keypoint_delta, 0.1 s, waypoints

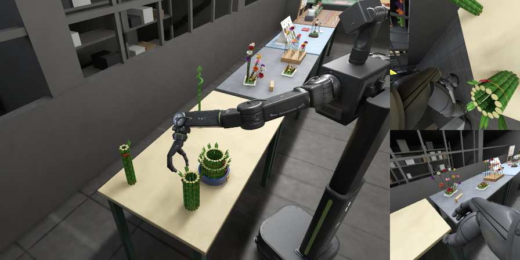R 840 724 1488, -76 64 -2, -2 1 100, 42, tips 13 12 105, 17 66 105, 3 67 105, -11 66 102, -23 69 92. L -70 767 779, 43 75 -50, 90 -31 32, 42, tips 13 -12 105, 18 -67 105, 3 -67 105, -11 -67 102, -23 -69 92. Base. Camera 1022, -1 59 81, 100 1 0

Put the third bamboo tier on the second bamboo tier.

R501500500499500495499500504t500499500i500500500m500499500r500500500 L508505493498493488506490490t500500500i500500500m500501500r499500500l500500500 B500500500
